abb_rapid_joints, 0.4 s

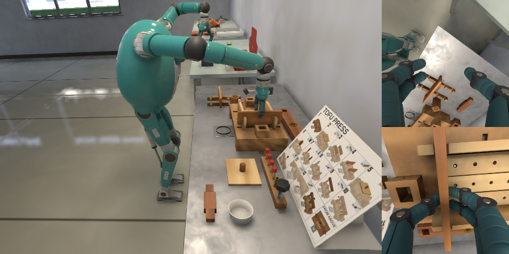R joints 86 66 -93 64 108 -70 -76, 554 -410 888, 1 5 -100, 3 100 5, 6, tips 0 -13 144, 12 10 146, -12 10 146. L joints 78 102 -52 130 -68 92 80, 310 332 1067, 0 0 -100, 86 51 0, 60, tips 0 39 146, 12 -38 147, -12 -38 147. Torso joints 482. Base. Camera 290 -1419 1418, -6 86 -51, 100 4 -5
T_ROB_R: MoveAbsJ [86.3,66.4,-92.8,64.1,107.8,-70.4,-76.4], vmax, fine, tool0;
T_ROB_R: g_MoveTo 6.1;
T_ROB_R: Set_thumb [0.0,-12.8,144.4];
T_ROB_R: Set_index [11.5,10.2,146.4];
T_ROB_R: Set_middle [-11.5,10.5,146.1];
T_ROB_L: MoveAbsJ [77.6,102.2,-51.9,129.8,-68.3,91.8,80.3], vmax, fine, tool0;
T_ROB_L: g_MoveTo 60.3;
T_ROB_L: Set_thumb [0.0,39.1,145.8];
T_ROB_L: Set_index [11.5,-38.3,146.5];
T_ROB_L: Set_middle [-11.5,-38.2,147.0];
Set_torso [481.7];
Set_base [0.0,0.0,0.0];

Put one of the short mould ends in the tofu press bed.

T_ROB_R: MoveAbsJ [86.3,66.2,-93.3,64.8,106.7,-69.8,-75.2], vmax, fine, tool0;
T_ROB_R: g_MoveTo 0.0;
T_ROB_R: Set_thumb [0.0,7.2,134.4];
T_ROB_R: Set_index [11.5,-8.7,137.4];
T_ROB_R: Set_middle [-11.5,-6.3,138.4];
T_ROB_L: g_MoveTo 60.6;
T_ROB_L: Set_thumb [0.0,39.0,145.8];
T_ROB_L: Set_index [11.5,-37.5,147.2];
T_ROB_L: Set_middle [-11.5,-37.7,147.1];
